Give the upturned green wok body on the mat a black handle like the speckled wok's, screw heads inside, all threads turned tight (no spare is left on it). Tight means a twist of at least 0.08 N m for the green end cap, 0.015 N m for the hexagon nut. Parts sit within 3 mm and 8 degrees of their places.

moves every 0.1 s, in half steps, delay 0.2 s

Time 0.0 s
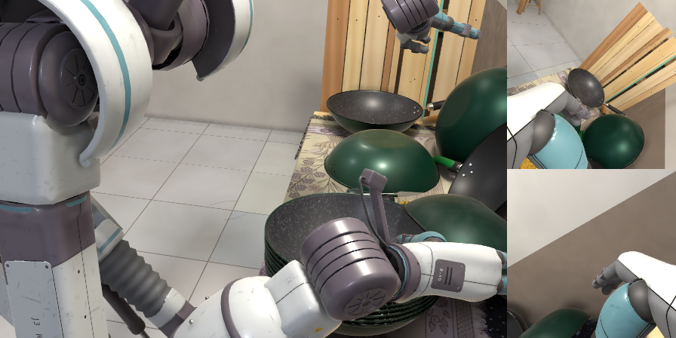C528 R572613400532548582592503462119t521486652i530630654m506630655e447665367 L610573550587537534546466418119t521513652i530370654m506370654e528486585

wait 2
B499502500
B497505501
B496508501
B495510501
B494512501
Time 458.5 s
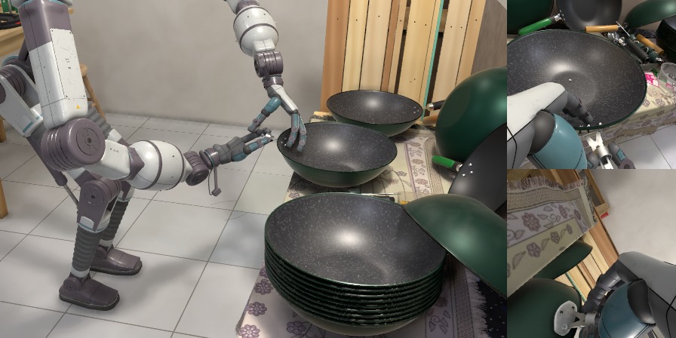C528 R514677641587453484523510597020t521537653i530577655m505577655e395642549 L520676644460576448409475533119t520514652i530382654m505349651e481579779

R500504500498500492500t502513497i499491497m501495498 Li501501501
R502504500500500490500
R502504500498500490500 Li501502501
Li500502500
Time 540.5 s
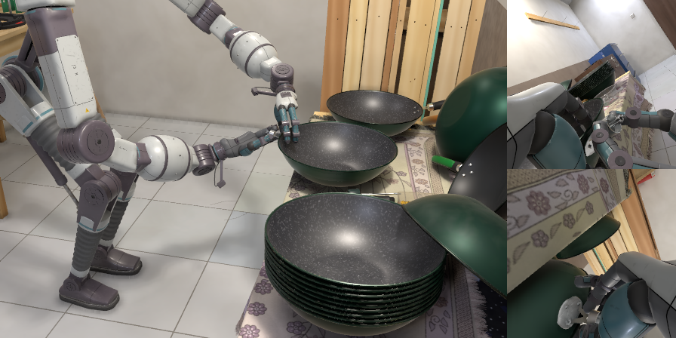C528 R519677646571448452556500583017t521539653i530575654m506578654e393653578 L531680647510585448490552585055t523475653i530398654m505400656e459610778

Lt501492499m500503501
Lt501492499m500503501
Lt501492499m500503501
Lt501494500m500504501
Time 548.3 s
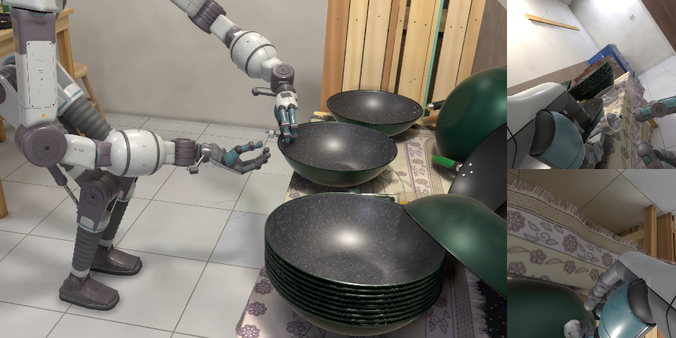C528 R510687641586450490550580534028t521534654i530582655m506582654e360656584 L531680647509585448491553584004t528445651i529407655m507436649e459609778

Rt500484502i497519503m501484487
Rt500468501i494535501m502477467
Rt501459499i494538498m503476448
Rt501467497i494529495m502487457
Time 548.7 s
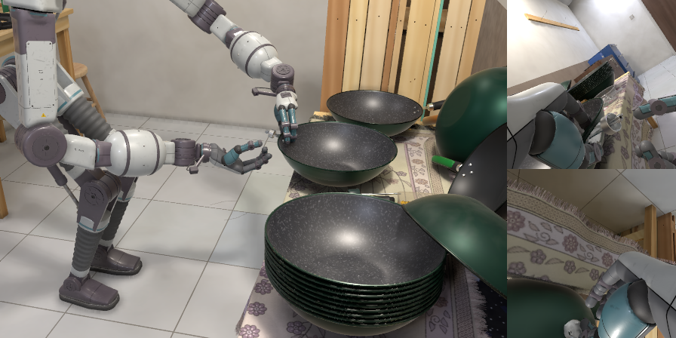C528 R510687641586450490550580534052t521513656i526608658m507562631e360656584 L531680647509585448491553584004t528445651i528406655m507436649e459609778

Rt501481496m501497477
Rm500499492
Rt500497499m500501494
hold
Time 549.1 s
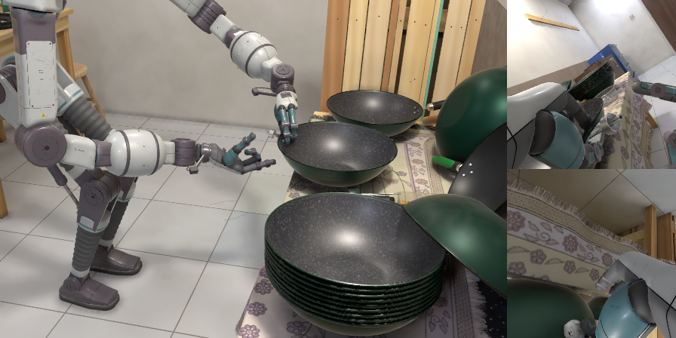C528 R510687641586450490550580534083t522488652i522628653m508554598e360656584 L531680647509585448491553584004t528445651i528406655m507436649e459609778

Rm500501497
hold
hold
Lm500502499
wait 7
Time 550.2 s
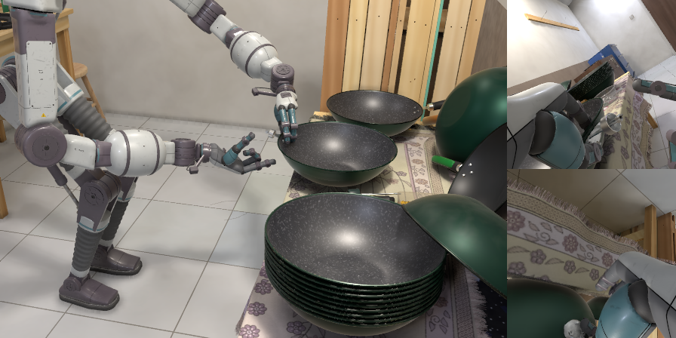C528 R510687641586450490550580534085t522486652i521628653m508555593e360656584 L531680647509585448491553584004t527445651i528406655m506436649e459609778

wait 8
Rt500506501i500499500
R502500500t500510501i500496501 L502500500502502500500
Rt500512501i500493501 L502500500502504500500
Rt500511501i500493500 L500500500502506500500
Rt500511500i500493499 L500500498502506500500m500502500
Rt500511500i500494498
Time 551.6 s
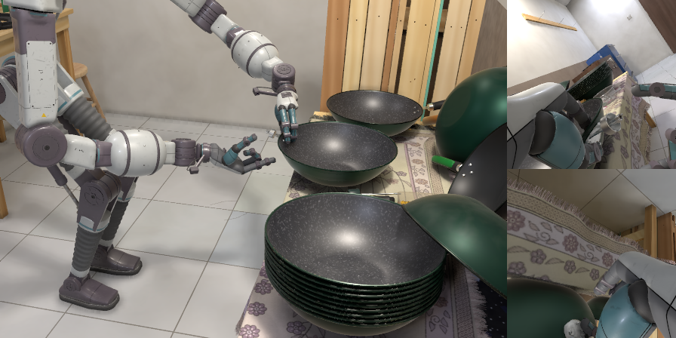C528 R511687641586450490550580534066t522500653i522617656m508555593e360656584 L532680647508586449494552585004t527445651i528405655m506436649e460609778

R502500500t500511499i500494499 Lm500501500
Rt500510495i500493500
R502498500t501512487i500491497
R502498500t502511483i500489491 L500500500502502500500
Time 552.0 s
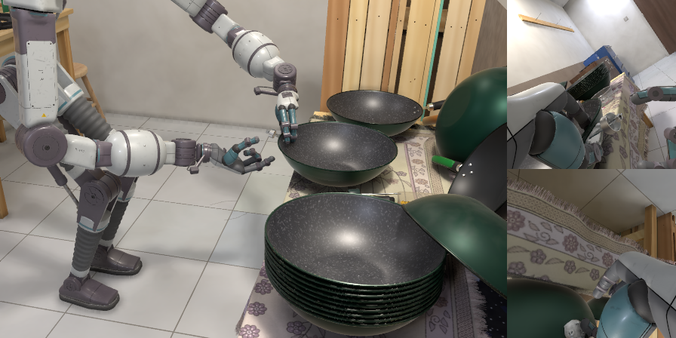C528 R511687641586450490550580534050t522512652i522609655m508555593e361656584 L532680647508586449494551586004t527445651i528405655m506436650e461609778

R504498499t502507486i502489485
R504498499t501506492i503491484 Lt496496499
Rt500507496i502491489
R502498500t500510498i502491495
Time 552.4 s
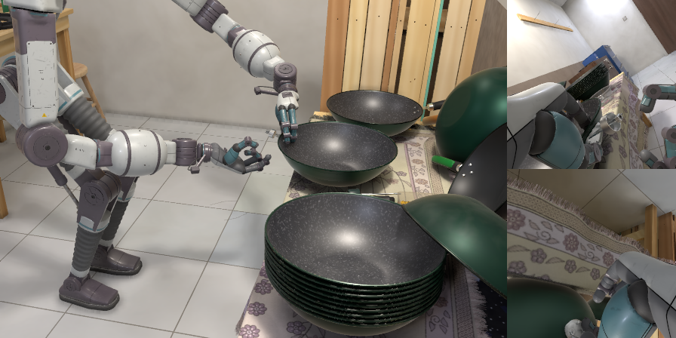C528 R511687641586450490550580534030t524524635i524594640m508555593e361656584 L532680647508586450495551586005t527445651i528405655m506436650e461608778

R504496499t500508499i501490499
R506496499i501490500
R506498499t500504500i500495500
R506498499t500506500i501495500
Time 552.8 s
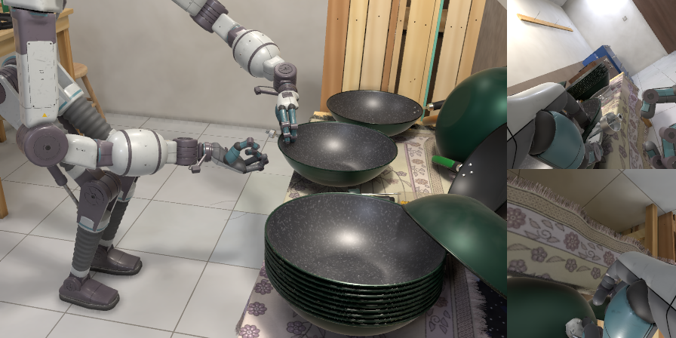C528 R512686641586450490550580534014t524534633i526581635m509555593e361656585 L532680647508586450495551586005t527445651i528405655m506436650e461608778

R506496499t500498500i500499499
R506496499t500498499i501495498m500500498
R506496499500498500500t500498500i500498500m500499500
R506496499t500503500i500498501m500500501
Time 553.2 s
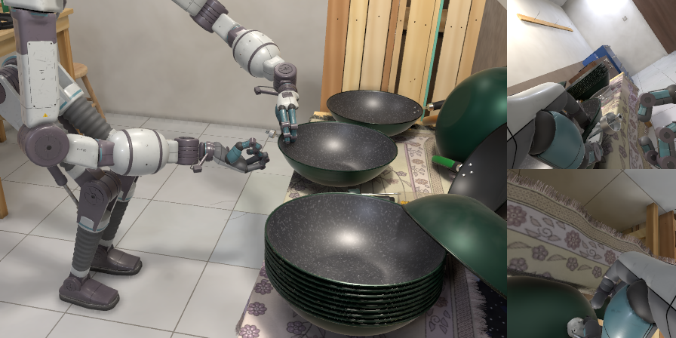C528 R513686641586450490550580534012t524535633i526578634m509555592e362656585 L532680647508586450495551586005t527445651i528405655m506436650e461608778

R506496499
R508496498t500504500
R508494498t500501499i500498499
R508494498t500504499i501494498m500500497
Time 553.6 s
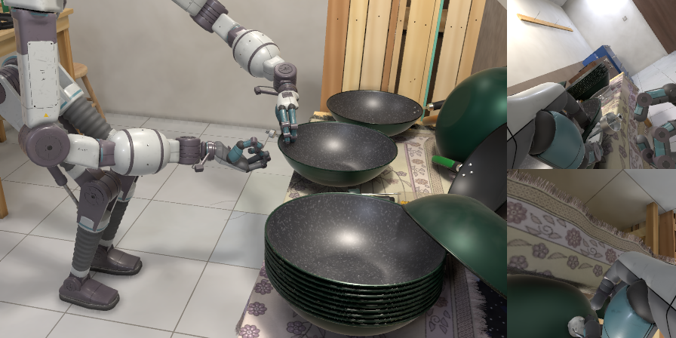C528 R515685640586450491550580534008t524537633i526577635m509555593e362656585 L532680647508586450495551586005t527445651i528405655m506436650e461608778

R508494498t500501500i500499500m500499500
R510496500t500501500i500499500m500499500
R510496500500498500500t500500501i499503501m500500501
R510494498
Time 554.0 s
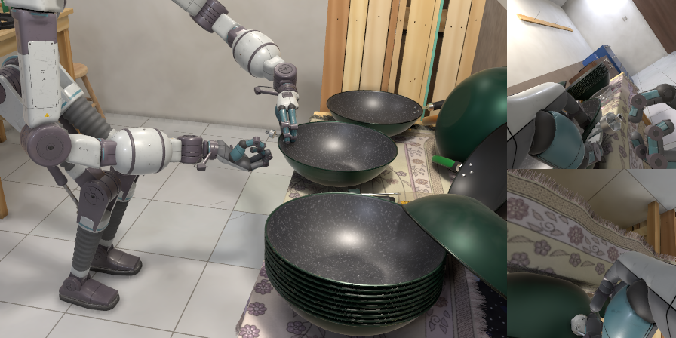C528 R517684640586450491550580534004t524540633i527574635m509554592e363657585 L532680647508586450495551586005t527445651i528405655m506436650e461608778

R510494498
R510494498
R510494498
R510492498
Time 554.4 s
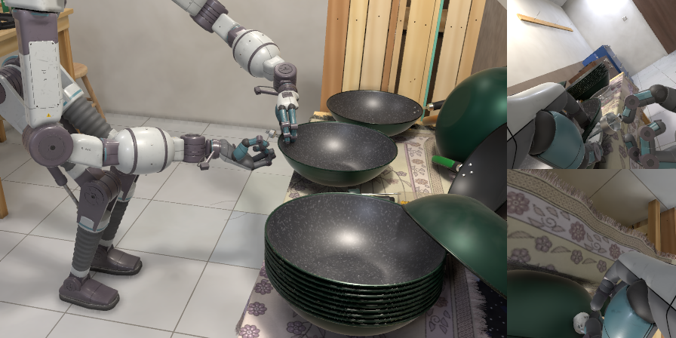C528 R519683640586450491550580535005t524540633i526576635m509554592e365657585 L532680647508586450495551586005t527445651i528405655m506436650e461608778

R512492498
R512494498500498500500
R512494498
R512494498
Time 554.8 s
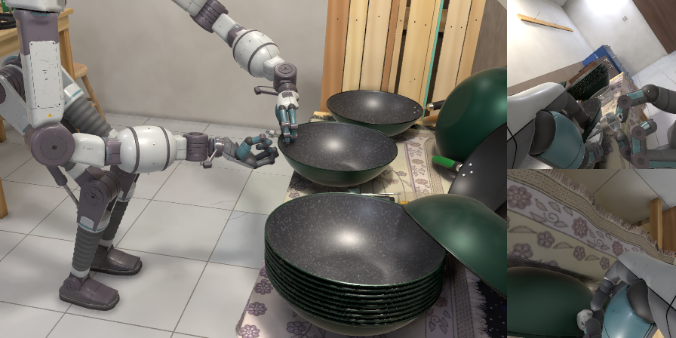C528 R521681639586450492549580535005t524540633i526576635m509554592e366657586 L532680647508586450495551586005t527445651i528405655m506436650e461608778

hold
R502498500
hold
hold
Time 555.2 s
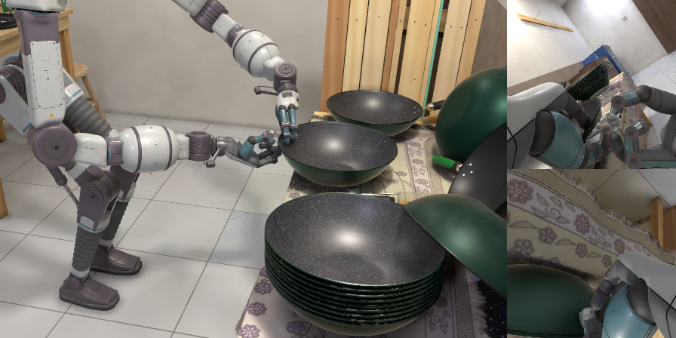C528 R523680639586450492549580535005t524540633i526576635m509554592e367657586 L532680647508586450495551586005t527445651i528405655m506436650e461608778

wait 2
R506498499
R510496498
R512494498
R510496498
R508496498
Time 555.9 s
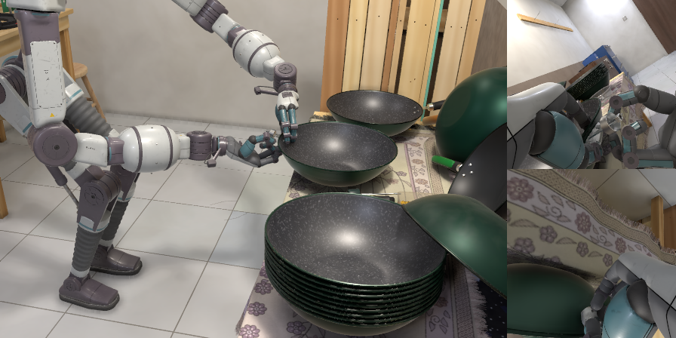C528 R524679639586450492549580535005t524540633i526576635m509554592e368657587 L532680647508586450495551586005t527445651i528405655m506436650e461608778

R506496499
R506496499
R506496499
hold
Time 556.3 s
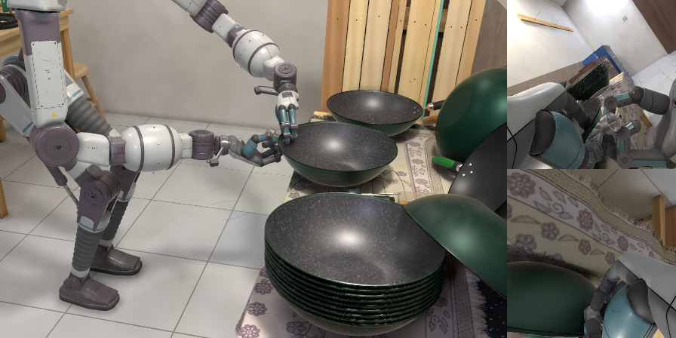C528 R526679638586450492549580535005t524540633i526576635m509554592e368657587 L532680647508586450495551586005t527445651i528405655m506436650e461608778

hold
hold
R499500504
R499500506
hold
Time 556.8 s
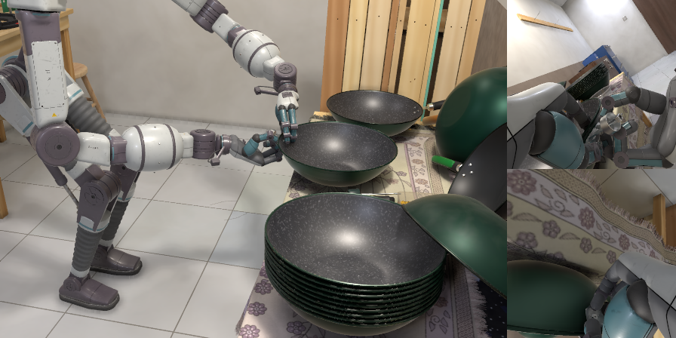C528 R526678639586450492549580535005t524540633i526576635m509554592e369657588 L532680647508586450495551586005t527445651i528405655m506436650e461608778

hold
hold
Rt500504500i500497500
Rt500506500i501495500
hold
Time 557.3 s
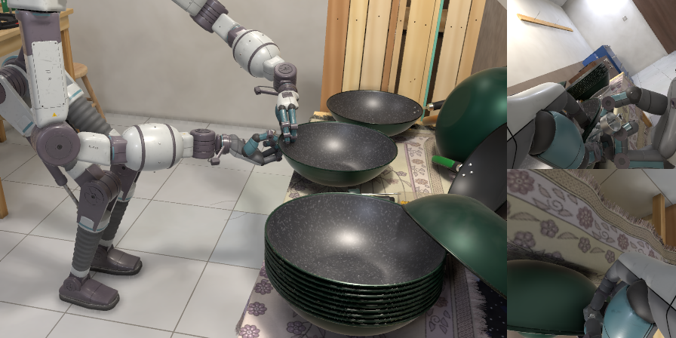C528 R526678639586450492549580535004t524540633i526575635m509554592e369657588 L532680647508586450495551586005t527445651i528405655m506436650e461608778

Rt500499500i501495500
Ri500495500
Ri500495500
Rt500501500i500500499
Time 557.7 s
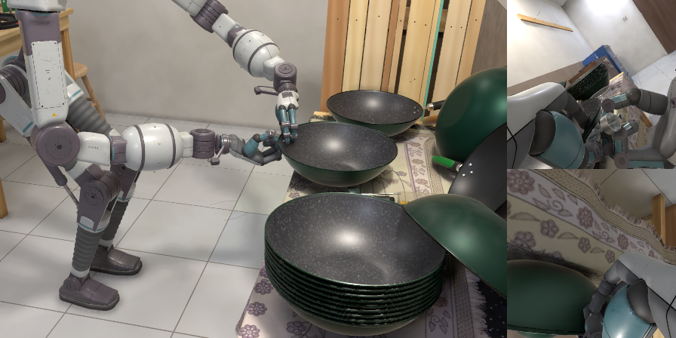C528 R526678639586450492549580535000t524542633i527568635m509554592e369657588 L532680647508586450495551586005t527445651i528405655m506436650e461608778

Rt500504499i500499499m500500498
Rt500503499i500500499m500500496
Rt500503499i500498500
Rm500500496
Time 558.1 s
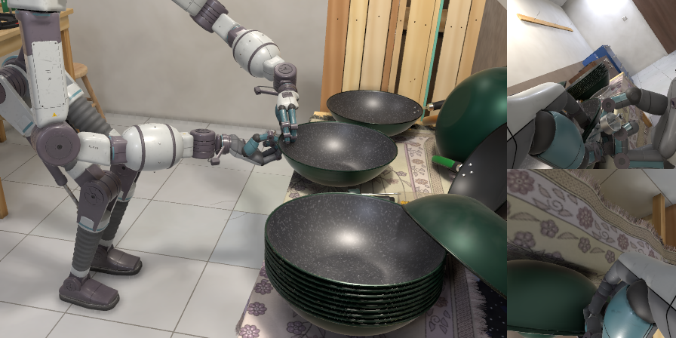C528 R526678639586450492549580535000t524543633i527568635m509554591e369657588 L532680647508586450495551586005t527445651i528405655m506436650e461608778

Rm500500497
hold
Rm500500498
hold
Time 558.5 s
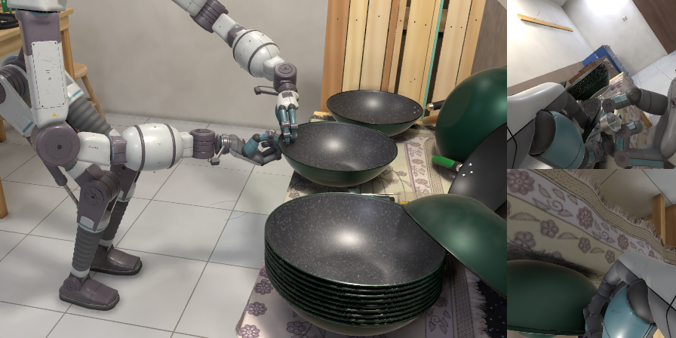C528 R526678639586450492549580535000t524543633i527568635m509555585e369657588 L532680647508586450495551586005t527445651i528405655m506436650e461608778

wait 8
Rt500500499i500500499m500500502
Rt500496500i501504500m500500503
Rt498496500m500500504
Rt495497500i504503500m500500504
Rt492501500i507499500
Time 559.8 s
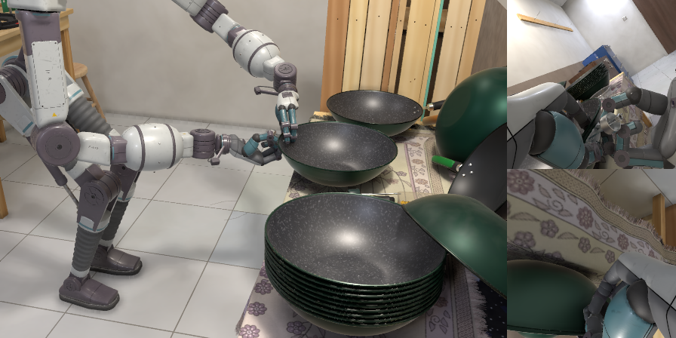C528 R526678639586450492549580535001t523541633i528570635m509554588e369657588 L532680647508586450495551586005t527445651i528405655m506436650e461608778

Rt491504500i509496500m500501503
Rt494505500i506495500
Rt498506500i501495500m500501502
Rt502507499i497495499
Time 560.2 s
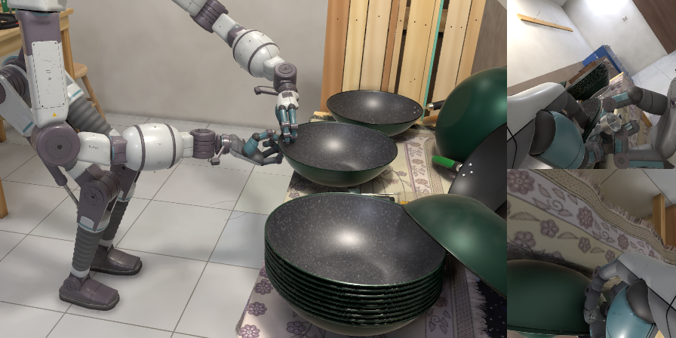C528 R526678639586450492549580535000t514542633i537568635m509555592e369657588 L532680647508586450495551586005t527445651i528405655m506436650e461608778

Rt504507499i495494499m500500501
Rt505505499i497496499
Rm500500501
Rt504504498i498499499
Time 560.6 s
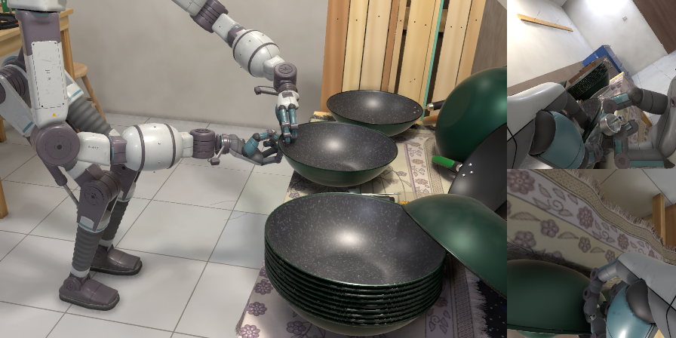C528 R526678639586450492549580535000t517545635i534563635m509555593e369657588 L532680647508586450495551586005t527445652i528405655m506436650e461608778

Rt504503498i497500499
Rt505503498i497500499
Rt506503498i497500499m500500501
Rt506503497i497499499
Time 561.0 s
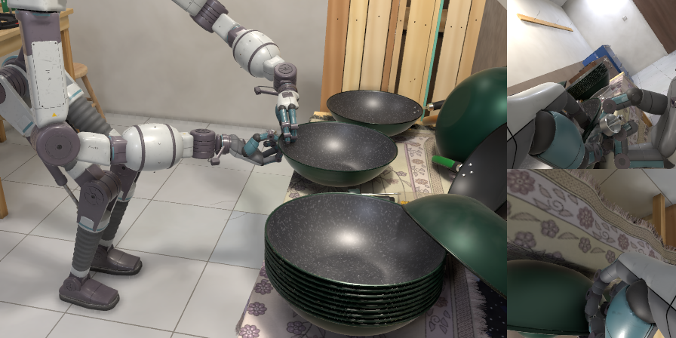C528 R526678639586450492549580535000t519544635i531564635m509555594e369657588 L532680647508586450495551586005t527446652i528405655m506436650e461608778

Rt505502498i498499499
hold
Rt501498500i499503501 Li501500500
Rt500494500i499506500
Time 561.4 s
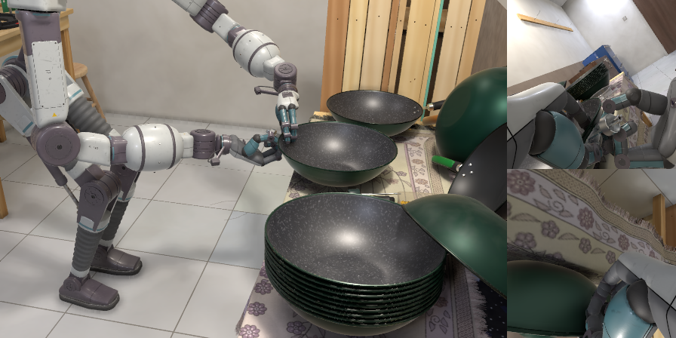C528 R526678639586450492549580535000t525545633i528565635m509555595e369657588 L532680648508586450495551586005t527446652i528405655m506436650e461608778

Rt499493500i499507500
Rt496496500i502504500 Li500501500
Rt492500500i506500500
Rt490504500i509496500
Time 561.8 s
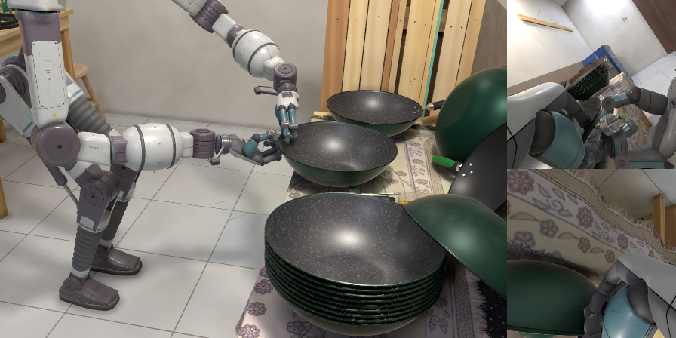C528 R526678639586450492549580535004t523539633i529572635m509555595e369657588 L532680647508586450495551586006t526446652i528404655m506436650e461608778

Rt491505500i508495500
Rt496506500i503495500
Rt501506500i499495500
Rt504507499i496494499
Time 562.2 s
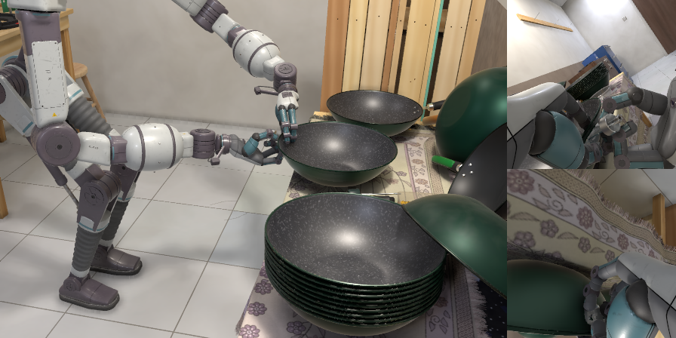C528 R526678639586450492549580535000t513543633i537567635m509555595e369657588 L532680647508586450495551586006t526446652i528404655m506436650e461608778

Rt505506499
Rt504504499 Lt497495498
Rt504503498i498499499
Rt504503498i497500499
